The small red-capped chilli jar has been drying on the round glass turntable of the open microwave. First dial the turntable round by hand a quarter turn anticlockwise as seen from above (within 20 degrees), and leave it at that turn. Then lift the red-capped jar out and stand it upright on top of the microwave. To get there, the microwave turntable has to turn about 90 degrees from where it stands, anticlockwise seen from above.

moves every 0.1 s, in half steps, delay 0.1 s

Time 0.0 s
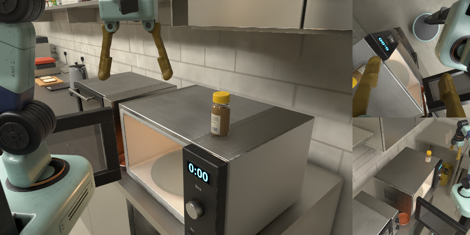C522 R483528363500600500401500512100e438493361

hold
R500502500
R500510500e500510500
R500518500e500520500
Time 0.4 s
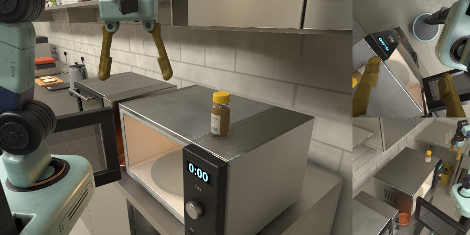C522 R483528363500600500401500512100e438493361

R500528500e502530500
R500536500e502538500
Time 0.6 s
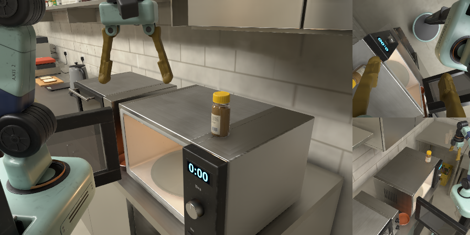C522 R483530363500600500401500512100e438495361

R500544500e500544500
R500552500e496544500
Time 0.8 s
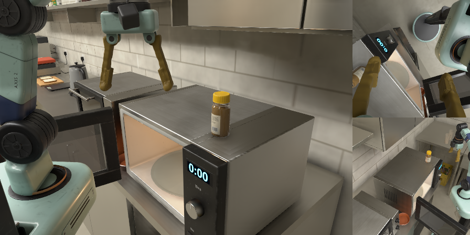C522 R483534363500600500401500512100e438499361

R500556500e494542500
R500548500e496542500
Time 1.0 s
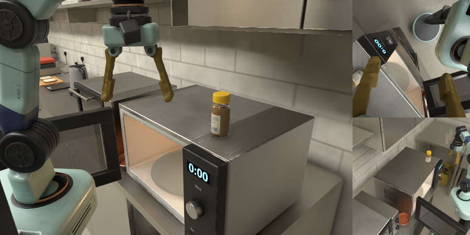C522 R483539363500600500401500512100e438504361

R500540500e500542500
R500540500e500542500
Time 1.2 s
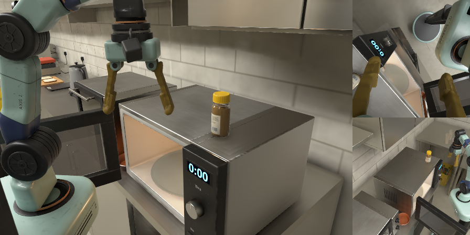C522 R483545363500600500401500512100e437509361

R500544500e500542500
R500542500e500542500
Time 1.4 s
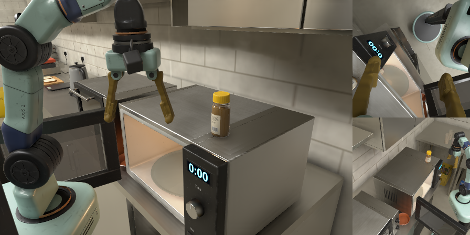C522 R483549363500600500401500512100e437513361

R500542500e500542500
R500540500e502542500
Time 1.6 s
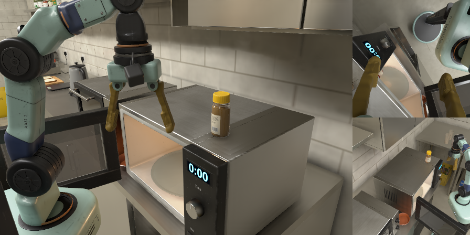C522 R483554363500600500401500512100e437518361

R500542500e500542500
R500540500e500542500
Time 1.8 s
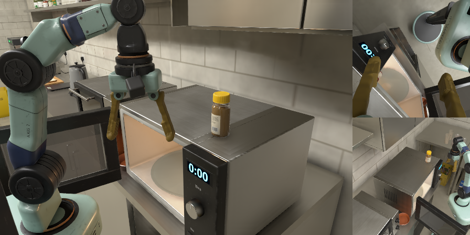C522 R483558363500600500401500512100e437522361

R500542500e500542500
R500540500e502542500
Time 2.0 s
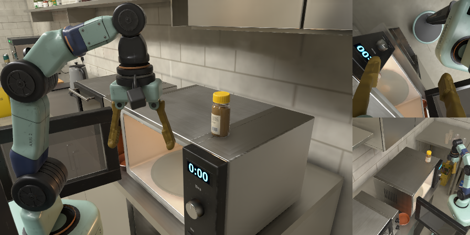C522 R483563363500600500401500512100e437527361

R500542500e500542500
R500544500e500542500
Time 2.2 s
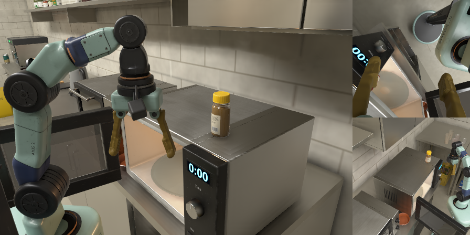C522 R483567363500600500401500512100e437531361

R500544500e500542500
R500540500e500542500
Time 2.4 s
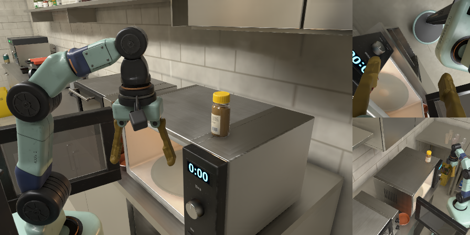C522 R483572363500600500401500512100e437536361

R500538500e502542500
R500540500e502542500
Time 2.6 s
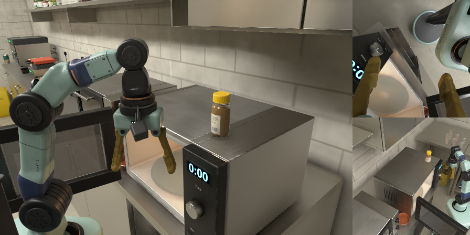C522 R483576363500600500401500512100e437540361

R500544500e500542500
R500542500e500542500
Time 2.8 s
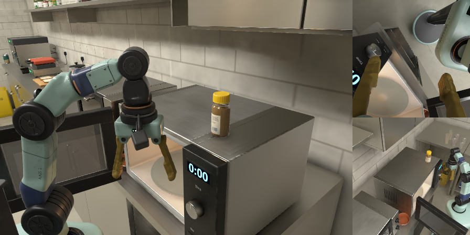C522 R483581363500600500401500512100e437545361

R500542500e500542500
R500540500e502542500
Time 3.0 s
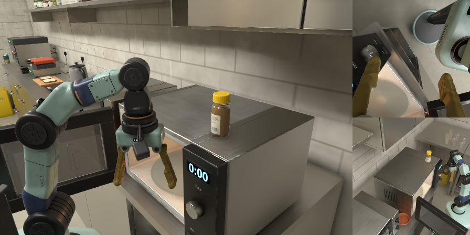C522 R483585363500600500401500512100e437549361

R500532502e506544500
R500522502e508536500
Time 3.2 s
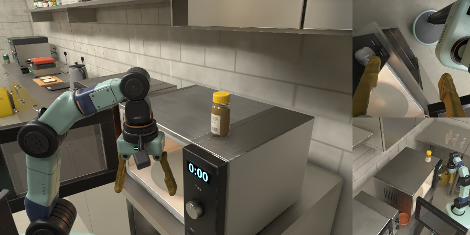C522 R482590363500600500401500512100e437554361

R500514500e504520500
hold
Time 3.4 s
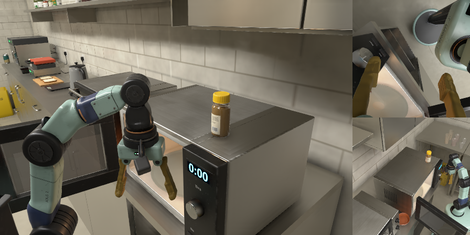C522 R482592363500600500401500512100e438558361

hold
hold
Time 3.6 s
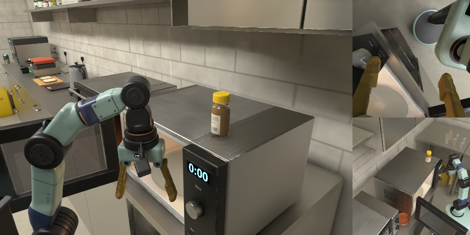C522 R482593363500600500401500512100e438559361

hold
R500504504500496500460
R498506510500490500460
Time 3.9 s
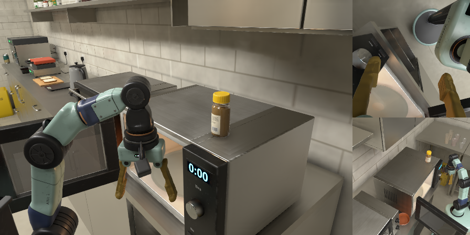C522 R482593363500600500401500511100e438559361

R494512520500480500460
R489518528498472500500
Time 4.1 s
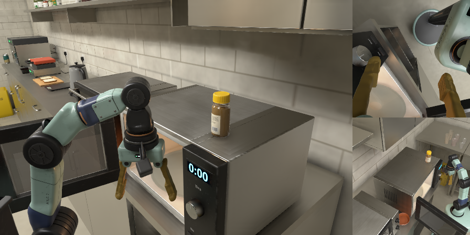C522 R482593364500600500400500508100e438558361

R487522536500468500500
R485524540500466502460
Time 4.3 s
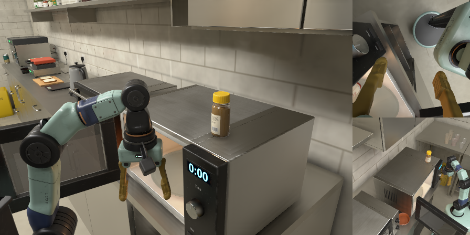C522 R481596368500600499400500495068e436558361

R487524542500464502460
R487526546502464500460
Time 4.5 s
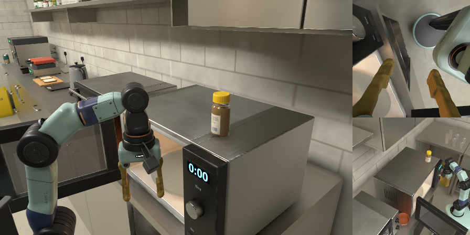C522 R479599372499600498402499482060e434558361

R489528550502464500460
R489530552502464500460
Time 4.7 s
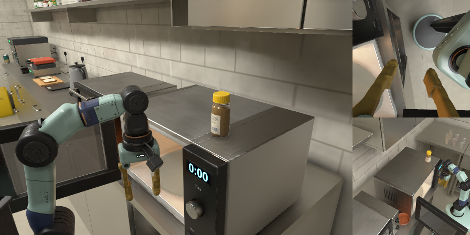C522 R478601377500600498405499469036e433558361

R491532556504464500478
R491532558504464500500
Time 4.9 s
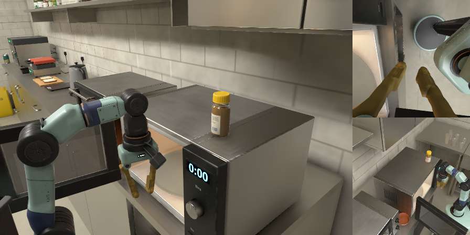C522 R477605383500600498410499457020e432558362

R491532558504464498500
R493532560506464498500
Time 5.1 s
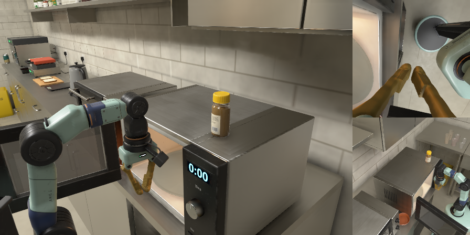C522 R476608389500600499417500445000e433558362

R495532558506464496500
R495530554506466496500
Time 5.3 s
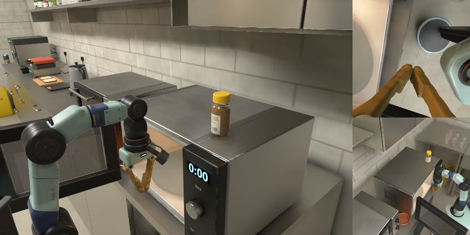C522 R475612395501600501425501434000e434558363

R495524548506466494500
R495522542506464494500
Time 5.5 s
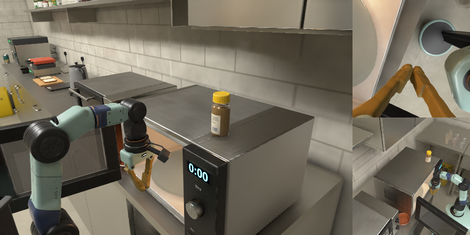C522 R474615401503600502434504425000e435558365

R495520538506464492500
R497516536504466492500
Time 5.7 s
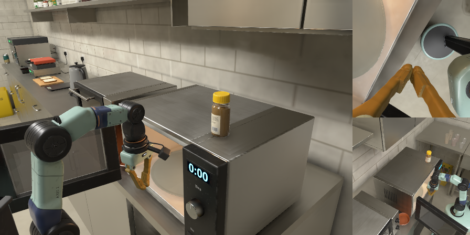C522 R474617405505600504444506417000e435558366

R497514534504466492500
R499514532504466490500
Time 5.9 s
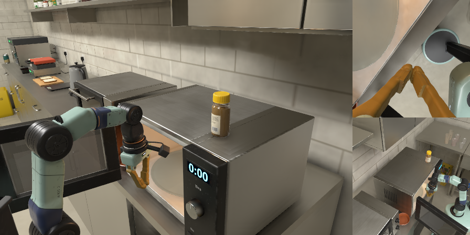C522 R473619409507600506455509411000e435559367

R499512530506466488500
R501508530506466488500
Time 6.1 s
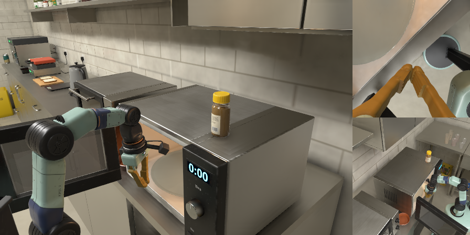C522 R473620412510599508468511406000e435559367

R501506530504466488500
R503508532504466486500
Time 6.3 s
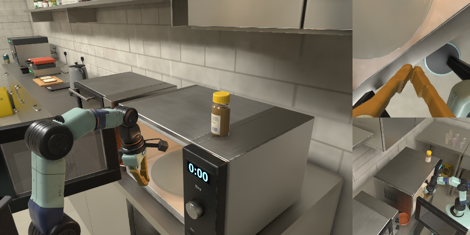C522 R473621415513598512480514403000e435559368

R505506532504468484500
R507504532504470484500
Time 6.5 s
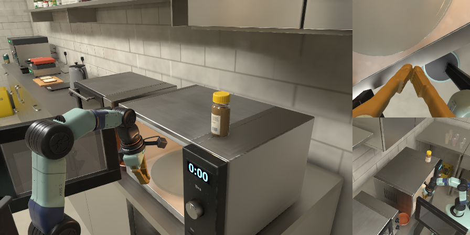C522 R474622419517597515494516402000e435559368

R507504534504470482500
R509504536504470482500
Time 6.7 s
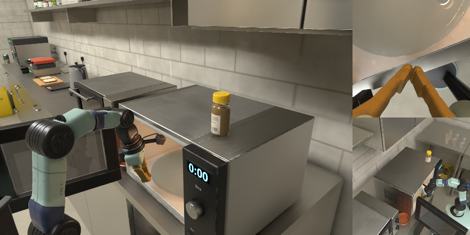C522 R474623422521596518505517402000e435559369

R511502538504470480500
R513500538504470478500
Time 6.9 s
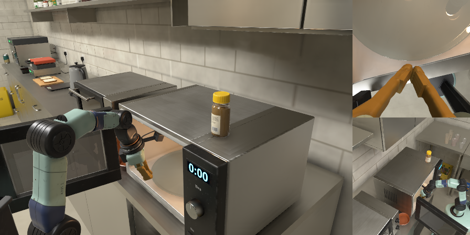C522 R475623426525594522518518403000e435559370

R515500538505472476500
R515500538505472476500
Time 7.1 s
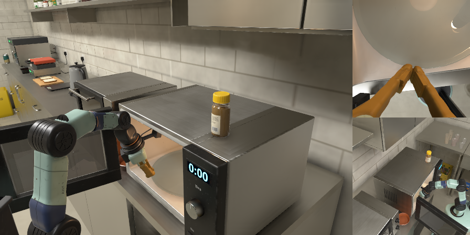C522 R477623430531592526530517406000e435559371

R515500540503474476500
R517498542503474474500
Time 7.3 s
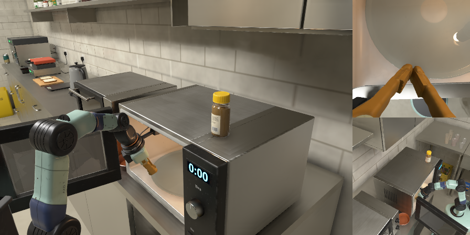C522 R478623435536588530540515410000e435559372

R517500544503476474500
R517500542503476474500
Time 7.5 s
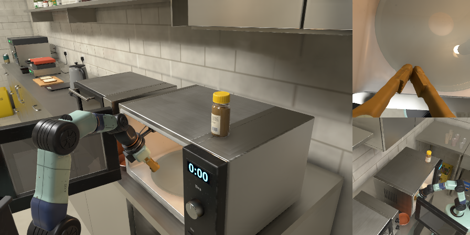C522 R480623439541584535550511414000e436560374

R519504540503478472500
R517508538503482474500
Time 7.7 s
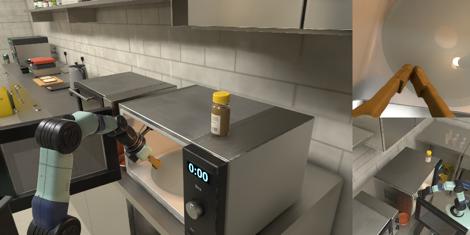C522 R482623444546580539558506419000e436560376

R511512526502488482500
R506516512502494492500
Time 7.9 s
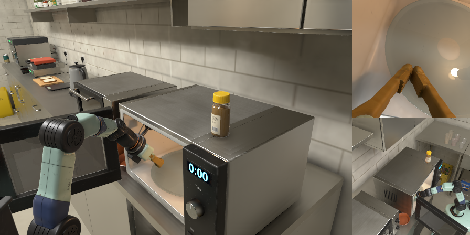C522 R484625448550576542563501423000e437561378

R502520504
R500518500
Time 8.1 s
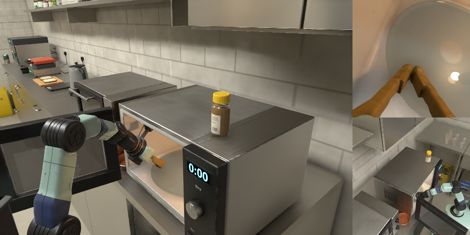C522 R484626449551575543565500424000e437562379

R500510500500500500500
hold
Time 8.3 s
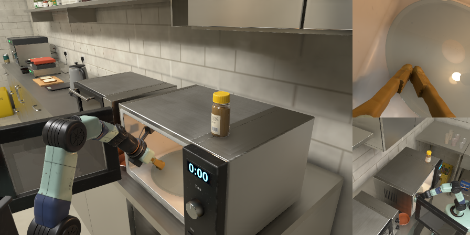C522 R484628449551574544565501424000e437562380

hold
R500504492498502500500
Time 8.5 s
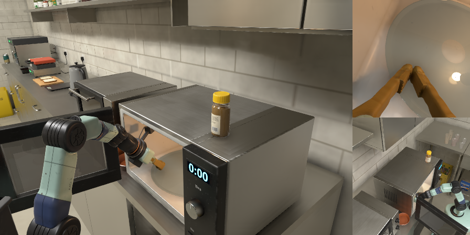C522 R484628449551574544565500424000e437562380

R498504480498504500500
R501504462500508500500
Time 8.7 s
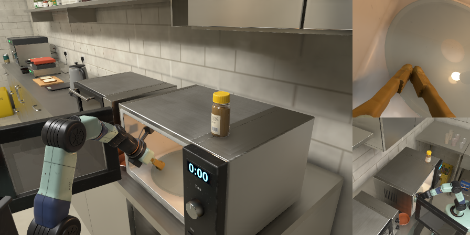C522 R484628448551574543564500423000e437562380

R503504446500512500500
R512504432498514500500
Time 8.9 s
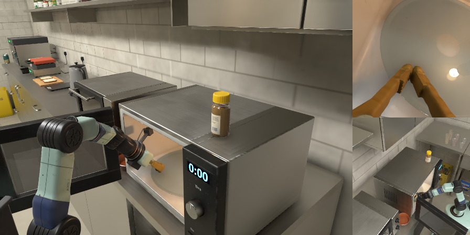C522 R484628443553574542562500422000e436561377

R522504426498516502500
R530504427498516502500
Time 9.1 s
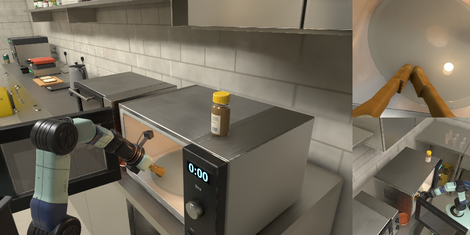C522 R485628436555574539558500419000e435560373

R540504431498516500500
R547504437498518500500
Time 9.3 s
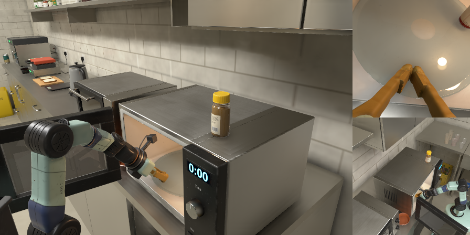C522 R489628429556574537554500416000e434559369

R555504443498518500500
R561504449498518500500
